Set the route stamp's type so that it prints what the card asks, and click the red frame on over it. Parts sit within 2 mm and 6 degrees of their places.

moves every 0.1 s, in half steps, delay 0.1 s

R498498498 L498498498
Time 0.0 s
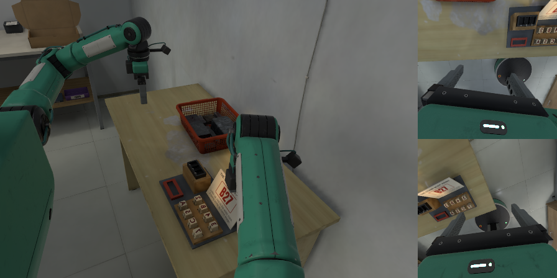C536 R527626357499600500525500403110e518584266 L446613470500600500526500403110e365598489

hold
L498502498
L500510498498502500500
L504518500496504498500
L506526500494506498500
L510534500492508498500e508530500
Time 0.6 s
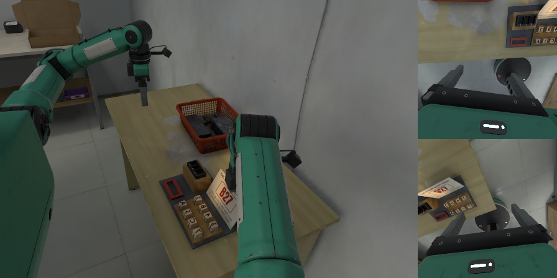C536 R527626357499600500525500403110e518584266 L447617471501600497523497403110e365602489

L514540498490510498500e512544502
L520546491490512496500e518546499
L525554485488514496500e520546497
L531554479488518496500e530550497
L539562471488522496500e538560497
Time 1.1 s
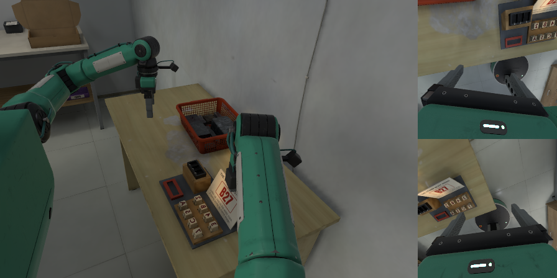C536 R527626357499600500525500403110e518584266 L454631468502599486510486401110e370615488

L549562462490526494500e546554496
L556558452490528494500e558554494
L560554440492530494500e570554492
L566552430494536492500e578546489
L569546424496538492500e586538487
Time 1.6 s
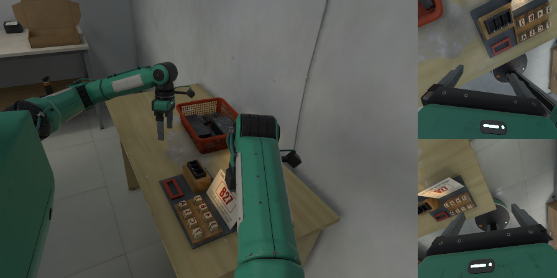C536 R527626357499600500525500403110e518584266 L471648454501597477480478405110e387629487

L569538420498540492500e591530483
L567532414502540492500e593520481
L563526414504540492500e593508481
L557520416506542492500e591500479
L553514418508542492500e591492477
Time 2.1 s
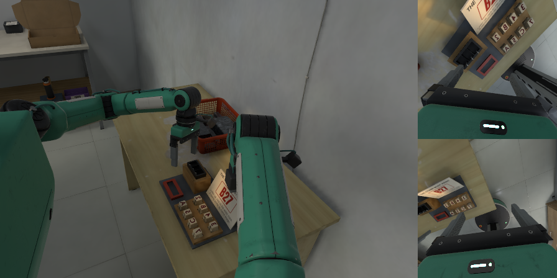C536 R527626357499600500525500403110e518584266 L490657431497598480443482420110e412634482

L547510422510538492500e583484477
L540508431512534494500e577482475
L534506437514534494500e573476475
L528504447514530494500e563474478
L525502457512524496500e551476480
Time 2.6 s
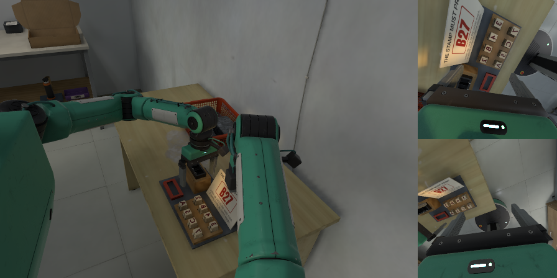C536 R527626357499600500525500403110e517584266 L501659413498600493419494442110e432628476

L519500465510520496500e541478483
L513500474508518496500e532480487
L507500482506512498500e524486489
L504498490504506500500e514494494
L502498494e508498496
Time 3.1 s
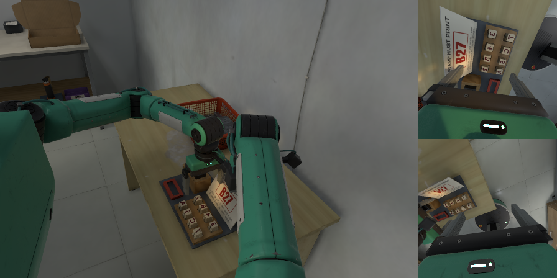C536 R527626357499600500525500403110e518584266 L505660407500600500412500453110e440623472

hold
hold
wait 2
L498496498
L496496498
hold
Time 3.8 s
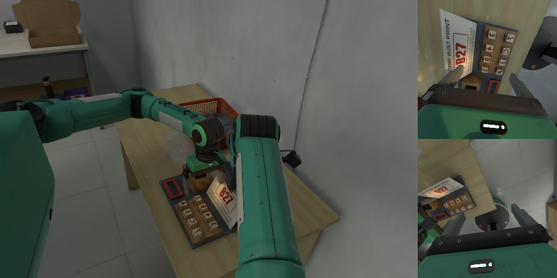C536 R527626357499600500525500403110e518584266 L505660407500600500412500453110e440623472

hold
R500498488 L498508498500502498460
R499496478 L498524498500502498460
R499492460 L498544498500500500460
R500490446 L500562498500500500460
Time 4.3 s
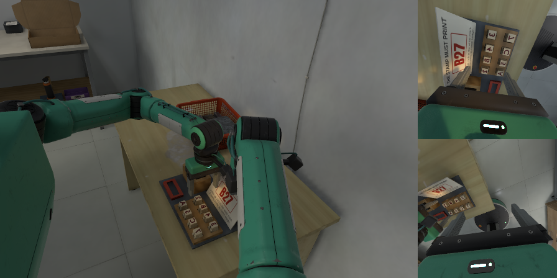C536 R527626352500600500525500403110e517584261 L505665407500600500411500454060e439625472

R500488432 L500566498500502500476
R500488428 L498560498
R500488430 L498554498
R500490440 L498544498
R499492458 L498532500
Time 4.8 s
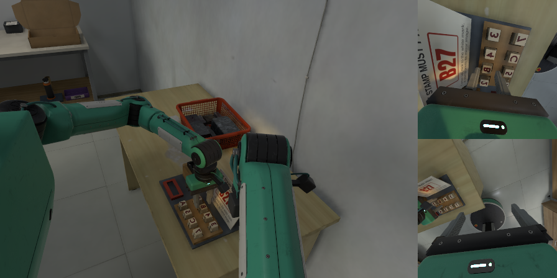C536 R528623334500600500525501403110e514585244 L505682407500600500411500455036e437632471

R499496474 L498522500
R500498488 L498512500
R498498496 L500504500
hold
L498498500
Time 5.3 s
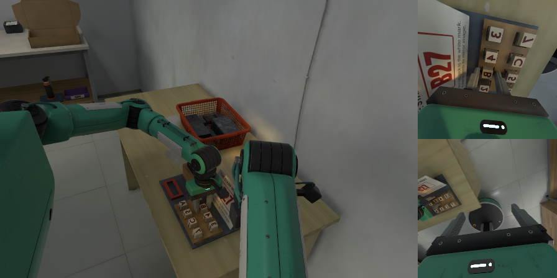C536 R528623331499600500525500403110e513585241 L505685407500600500411500455036e436634471

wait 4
R496498498
hold
hold
hold
L500500498
L502500496500498500464
hold
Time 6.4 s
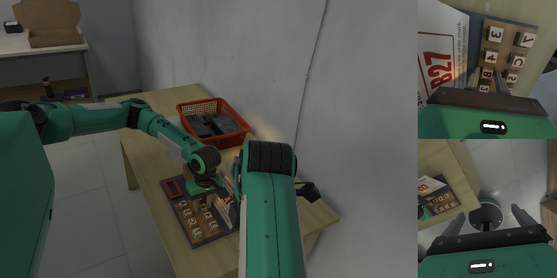C536 R528623331499600500525500403110e513585241 L505685407500600500411500454036e437634471

hold
hold
hold
hold
hold
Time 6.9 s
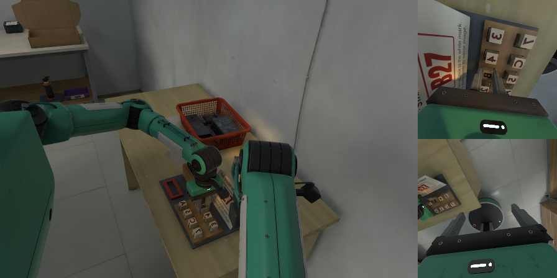C536 R528623331499600500525500403110e513585241 L506685407500600500411500454021e437634470

hold
L498496498
L498482498
L500464500
L498442512
L495424528e495460518
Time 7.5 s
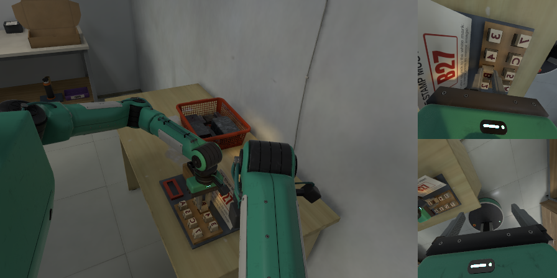C536 R528623331499600500525500403110e513585241 L505678407500600500411500454021e437631472

L492422550
L488432568
L487448581500500500500
L487460587
L485478585
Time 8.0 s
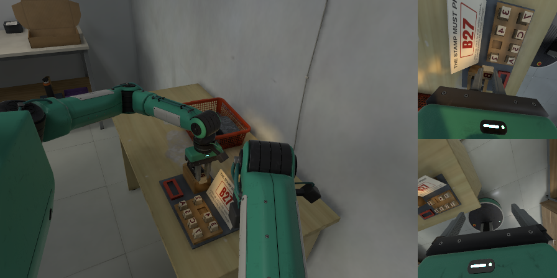C536 R528623331499600500525500403110e513585241 L503662427500600499411500454021e426621480

L487494575
R498498498 L492508546
L497514518
L498512504
L498504500
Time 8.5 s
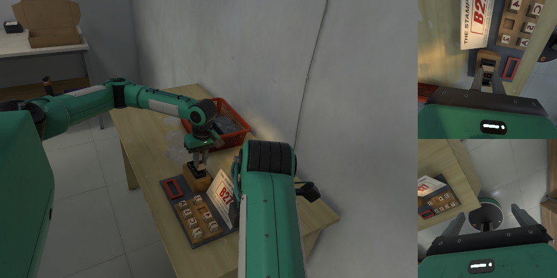C536 R528623331499600500525500403110e513585241 L501664438500600500411499454021e419620483

L498500500
hold
hold
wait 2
L496506496504500508500
L494516496509500518500
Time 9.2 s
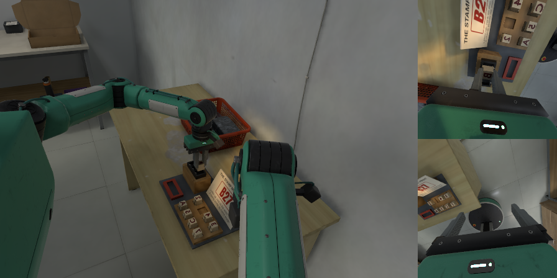C536 R527623331500600500525500403110e513585241 L501664438499600500411499454021e420620483

L498516496509502518500
L500510498506502512500
L500504498
hold
L502500498
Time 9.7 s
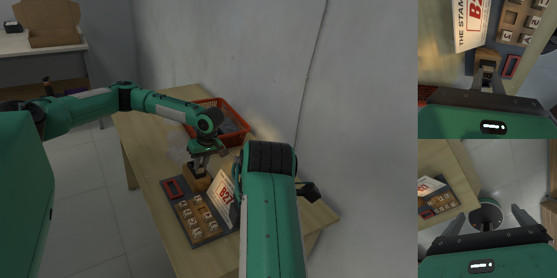C536 R528623331499600500525500403110e513585241 L501668438488599505411492454021e425621481

L504500498
L500500498498500494500
L498502498494498486500
L496506500493500482500
L496510500493500484500
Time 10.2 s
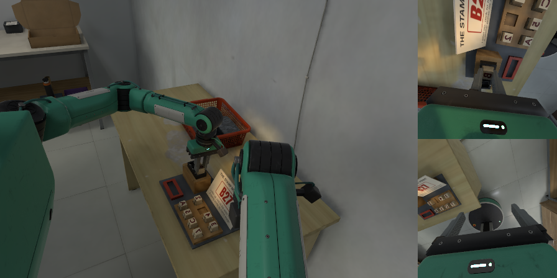C536 R528623331499600500525500403110e513585241 L501668438495600502411496454021e421622482

L496510500
L498508500
L498506498
L498504496500500498500
hold
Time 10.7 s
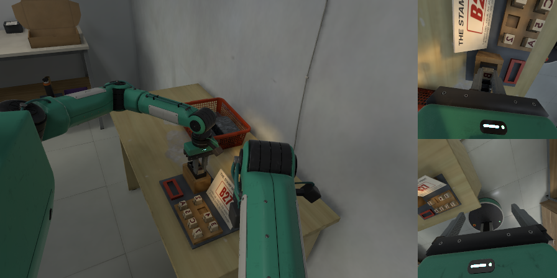C536 R528623331499600500525500403110e513585241 L501671438500600500411500454021e418623483

L498500498500500500500
hold
hold
L498500498500500500515
hold
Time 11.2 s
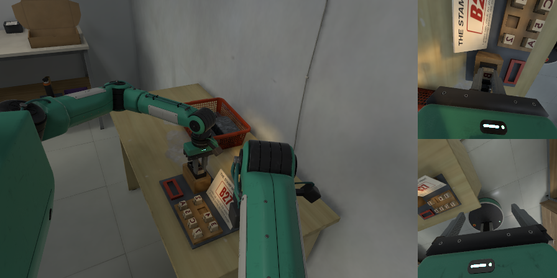C536 R528623331499600500525500403110e513585241 L501671438500600500411500454021e418623483

hold
hold
L498490496
L498474494
L499472470e524490493
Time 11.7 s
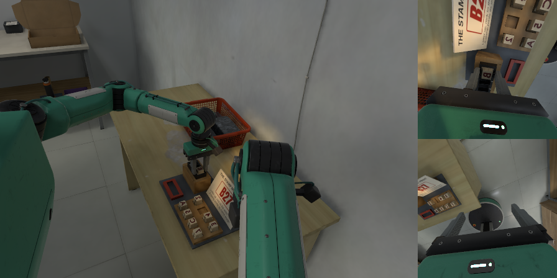C536 R528623331499600500525500403110e513585241 L501669437500600500411500454036e419622483

L500486428
L499512406
L497540406
L498556432
L497562466
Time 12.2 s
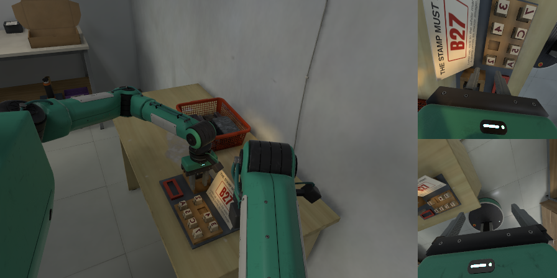C536 R528623331499600500525500403110e513585241 L501675417500600500411500454036e429628477

L498556490
L498540498
L498524500
L498510500
L498502500
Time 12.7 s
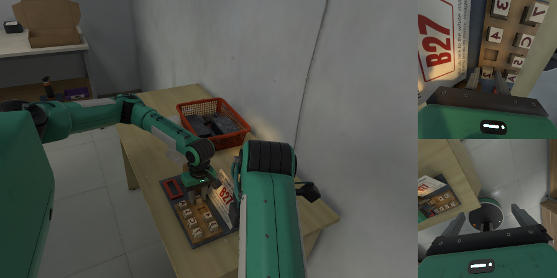C536 R528623331499600500525500403110e513585241 L500685416500600500411500454036e428632476

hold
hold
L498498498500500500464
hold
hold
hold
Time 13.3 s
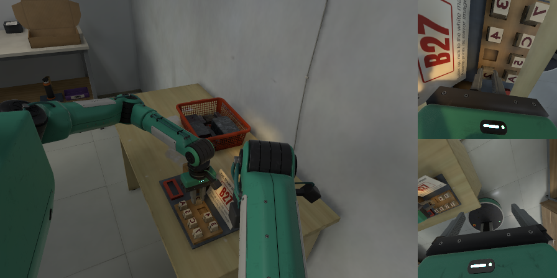C536 R528623331499600500525500403110e513585241 L500686416500600500411500454021e428632476

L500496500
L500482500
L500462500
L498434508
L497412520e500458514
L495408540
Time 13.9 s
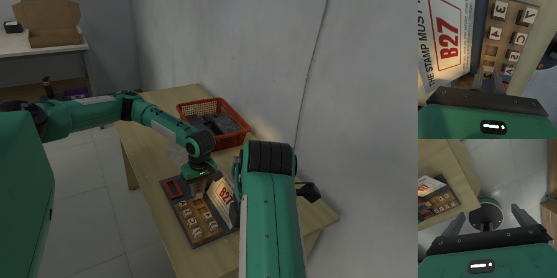C536 R528623331499600500525500403110e513585241 L500672418501600500411501454022e428626478

L494418558500500502500
L491444578
L489470592
L489494582
L492506562
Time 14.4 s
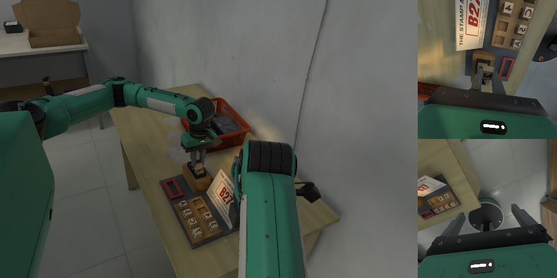C536 R527623331500600500525500403110e513585241 L498660439500600499411499454021e417618484

L495516536
L498520512
L498514500
L498506498
L498502498
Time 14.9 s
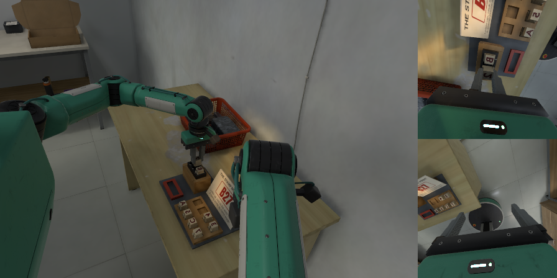C536 R528623331499600500525500403110e513585241 L498664444500600500411500454021e414619485

hold
hold
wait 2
L498506496504500510500
L498514496509500518500
L502512496509500516500
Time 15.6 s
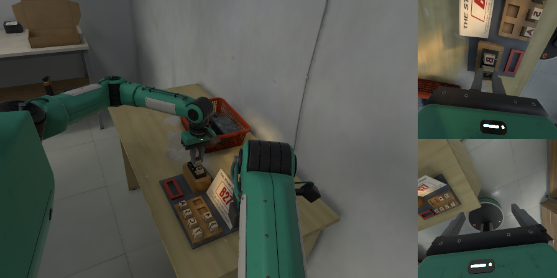C536 R527622331500600500525500403110e513585241 L498666444495600502411496454021e418620484

L502508496504500510500
L500504498502500506500
hold
L502498498
L504500498500500498500
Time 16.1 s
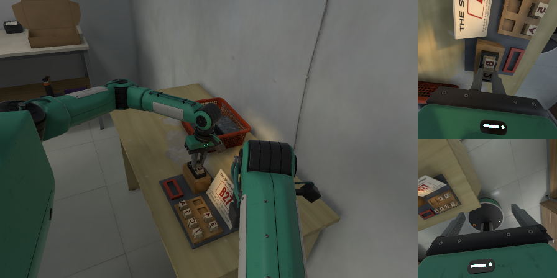C536 R527623331500600500525500403110e513585241 L498668443487599505412491454021e421621482

L500500498498500492500
L498502498493500484500
L496506500493500482500
L496510500494500486500
L498512498498500492500
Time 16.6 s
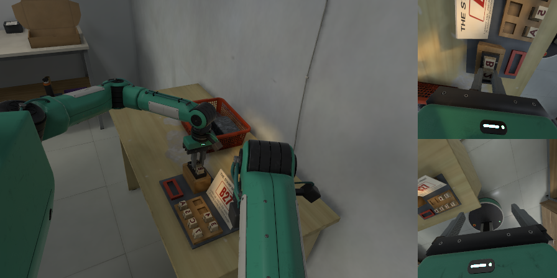C536 R527622331500600500525500403110e513585241 L498669443498600501411498454021e415621485

L498510498500500496500
L498506498
hold
hold
hold
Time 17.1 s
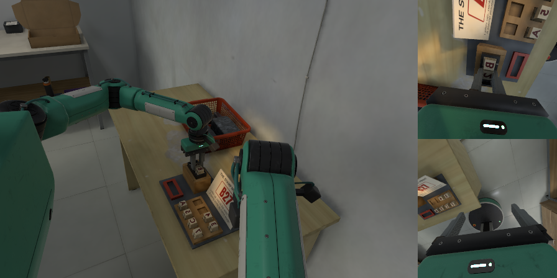C536 R527623331499600500525500403110e513585241 L498671443501600500411501454021e414622485

L498500498500500502515
hold
L498500498500500500500
hold
L500492498e506492500
L500478498
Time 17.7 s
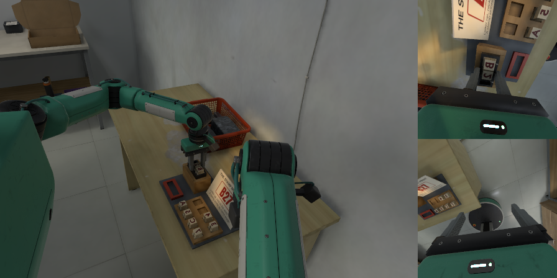C536 R527623331499600500525500403110e513585241 L498671443500600500411500454036e414621485

L499470478
L502476442
L503486416
L505496404
L505504402
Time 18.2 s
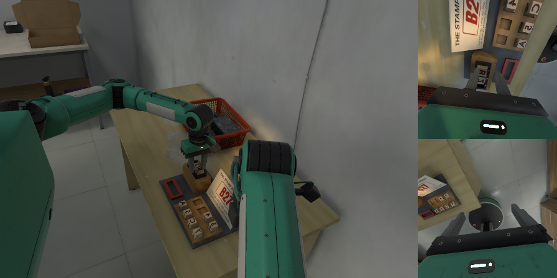C536 R527623331499600500525500403110e513585241 L499666430500600500411500454036e423622481

L505506400
L505506402e565516462
L503506400
L503508400
L505514402
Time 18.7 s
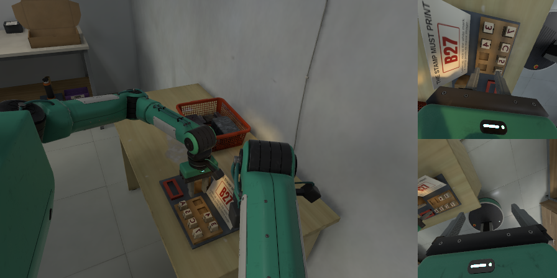C536 R528623331499600500525500403110e513585241 L500668403500600500411501454036e440628470

L503528408
L503540420
L502548444
L499550476
L496544496
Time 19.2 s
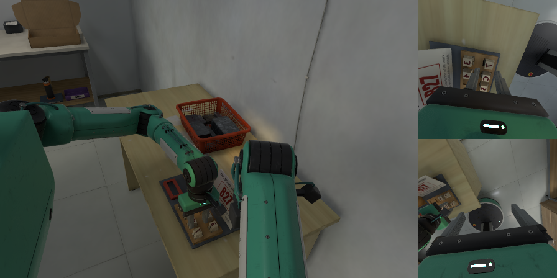C536 R528623331499600500525500403110e513585241 L502680382500600501411501454036e450636459

L496532500
L498520500
L500508500
hold
L498498500
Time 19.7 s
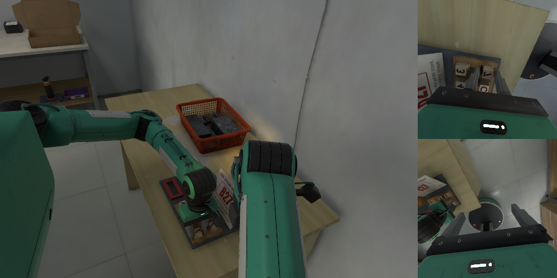C536 R528623331499600500525500403110e513585241 L502685382500600500411500454036e448638459

hold
hold
L498498498500500502500
L498498496498500502464
hold
L498498500500500500500
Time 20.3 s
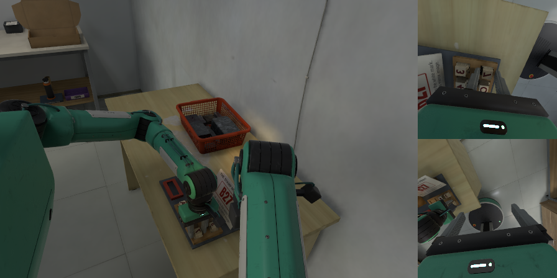C536 R528623331499600500525500403110e513585241 L502685382500600499411499454022e448639459

hold
L498496500
L498482500
L498462502
L497440518
L495428540e491458530
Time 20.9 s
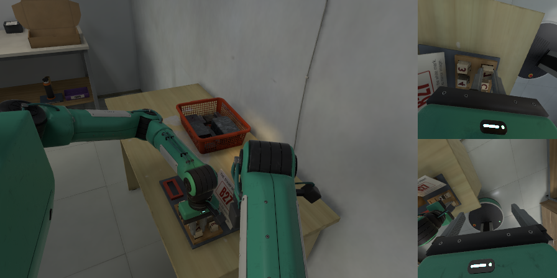C536 R528623331499600500525500403110e513585241 L502680383500600500411499454021e449635461

L494434568
L491448586
L489454594
L489456596
L489464596
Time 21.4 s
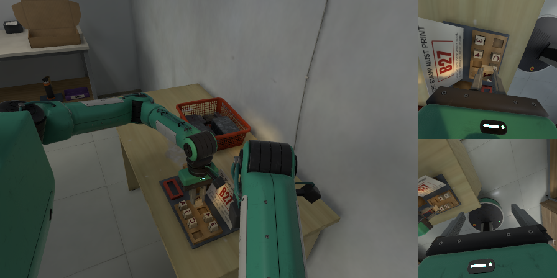C536 R527623331499600500525500403110e513585241 L499663407500600499411499454021e436625474

L489474598
L488486602
L488494602
L488498604
L489500598e447480522
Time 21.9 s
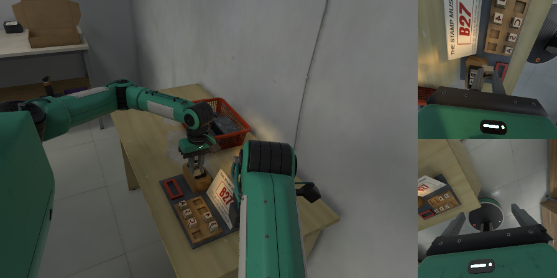C536 R527623331499600500525500403110e513585241 L497660433499600499411499454021e418619484

L491504578e459484515
L492508556e472492509
L495516532
L498518512
L498514500
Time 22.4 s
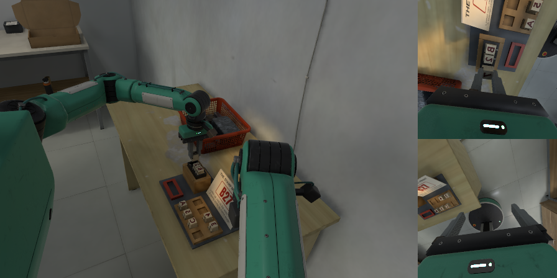C536 R527623331499600500525500403110e513585241 L495663449499600499411499454021e410617487

L498508498
hold
hold
hold
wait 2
L498504496504500508500
